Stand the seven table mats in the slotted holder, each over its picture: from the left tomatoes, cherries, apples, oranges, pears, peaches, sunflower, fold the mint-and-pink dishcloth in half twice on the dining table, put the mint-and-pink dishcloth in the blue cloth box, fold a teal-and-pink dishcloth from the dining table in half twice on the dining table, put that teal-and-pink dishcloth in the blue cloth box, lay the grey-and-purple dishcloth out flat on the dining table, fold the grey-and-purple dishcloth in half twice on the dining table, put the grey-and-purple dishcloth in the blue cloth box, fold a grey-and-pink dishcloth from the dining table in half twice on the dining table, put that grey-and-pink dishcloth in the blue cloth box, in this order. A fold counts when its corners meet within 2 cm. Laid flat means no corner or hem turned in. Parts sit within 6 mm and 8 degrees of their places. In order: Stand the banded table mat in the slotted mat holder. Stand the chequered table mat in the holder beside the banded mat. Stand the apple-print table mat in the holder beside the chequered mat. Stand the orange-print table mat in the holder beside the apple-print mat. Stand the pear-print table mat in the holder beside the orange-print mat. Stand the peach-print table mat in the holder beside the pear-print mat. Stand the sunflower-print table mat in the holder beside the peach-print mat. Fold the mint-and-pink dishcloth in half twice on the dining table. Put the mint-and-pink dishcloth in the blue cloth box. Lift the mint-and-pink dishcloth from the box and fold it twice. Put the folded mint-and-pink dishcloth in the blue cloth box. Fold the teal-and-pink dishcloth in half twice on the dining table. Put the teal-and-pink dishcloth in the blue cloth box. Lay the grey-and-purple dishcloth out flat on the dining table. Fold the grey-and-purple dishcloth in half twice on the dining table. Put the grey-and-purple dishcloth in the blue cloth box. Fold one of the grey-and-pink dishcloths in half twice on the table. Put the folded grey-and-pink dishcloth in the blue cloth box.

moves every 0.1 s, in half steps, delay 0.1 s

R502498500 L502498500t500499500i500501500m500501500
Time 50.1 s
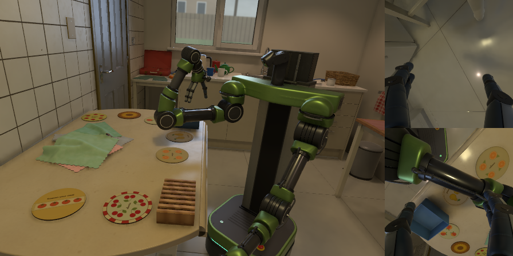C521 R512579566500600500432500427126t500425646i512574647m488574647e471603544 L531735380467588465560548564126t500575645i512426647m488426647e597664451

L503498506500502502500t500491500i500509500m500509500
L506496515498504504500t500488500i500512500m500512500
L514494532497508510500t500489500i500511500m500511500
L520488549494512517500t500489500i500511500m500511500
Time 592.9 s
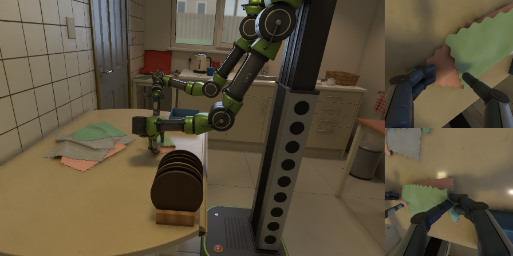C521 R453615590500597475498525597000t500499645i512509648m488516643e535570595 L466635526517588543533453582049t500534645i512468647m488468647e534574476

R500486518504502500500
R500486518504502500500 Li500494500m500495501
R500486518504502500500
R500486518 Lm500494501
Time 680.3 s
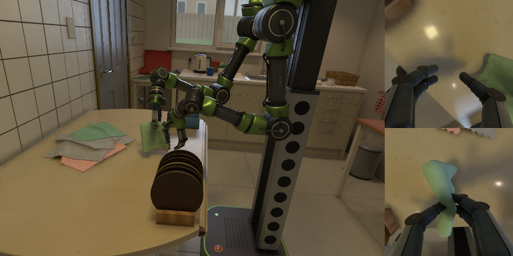C521 R462605520500600497505503600000t500490645i512507647m488508647e542573568 L485611485490599509423487562039t500529646i512472646m488472646e588579472

R501524555486500500500
R503522559484500500500
R503524561484500500500
R503524561484500502500
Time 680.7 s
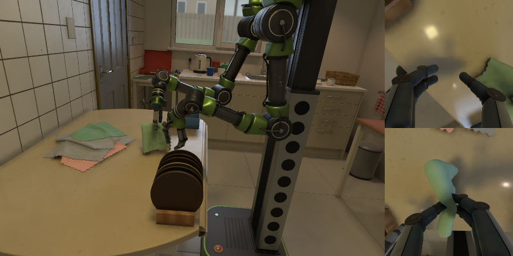C521 R462610529500599488505513599000t500490645i512507647m488508647e545575574 L485611485490599509423487562039t500529646i512472646m488472646e588579472

R503526559484500502500
R503526555484500502500
R504528551484500500500
R502528547486500500500
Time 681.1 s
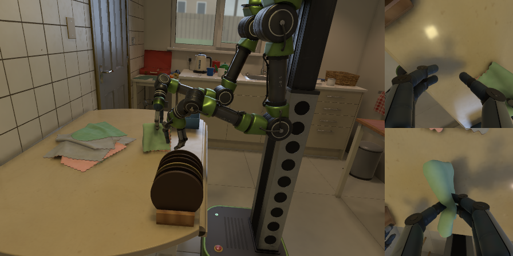C521 R463614538499598479505521598000t500490645i512507647m488508646e549577578 L485611485490599509423487562039t500529646i512472646m488472646e588579472

R501528544486500500500
R501530542486500500500
R503530543484500502500
R503532543484500502500
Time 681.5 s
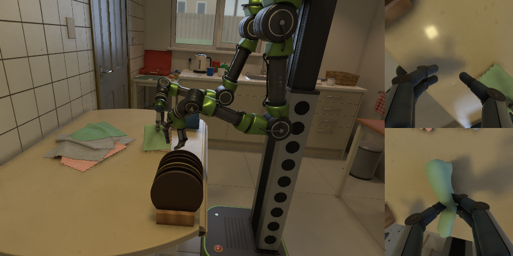C521 R463619545499595470505530595000t500490645i512507647m488508646e551577581 L485611485490599509423487562039t500529646i512472646m488472646e588579472

R503532543484500502500
R501530540486500500500
R502528534488500501500
R502524531490500501500
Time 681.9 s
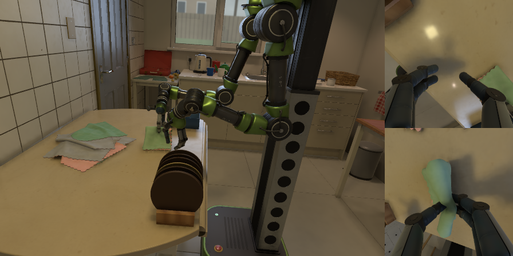C521 R463625553498592461504539592000t500490645i512507647m488508646e551577584 L485611485490599509423487562039t500529646i512472646m488472646e588579472

R503522527490500501500
R503522527490500501500
R503522527490500501500
R503522527492500501500
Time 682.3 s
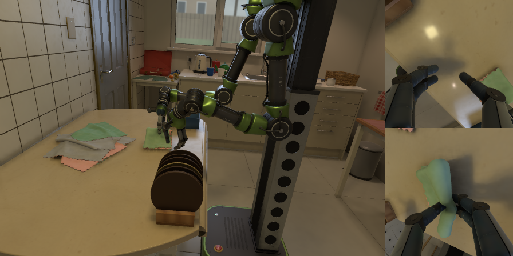C521 R463628556497590456504544589000t500490645i512507647m488507646e550577585 L485611485490599509423487562039t500529646i512472646m488472646e588579472

R503522527492500501500
R503522527492500499500
R503522525492500499500
R501520522492500501500
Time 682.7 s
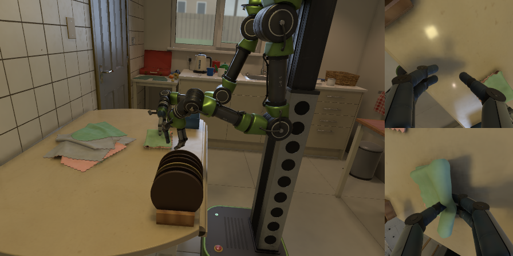C521 R463633562498587450504550587000t500490645i512507647m488507646e548577587 L485611485490599509423487562039t500529646i512472646m488472646e588579472

R502516518494500501500
R502512514
R501506506498500500500
R502502502
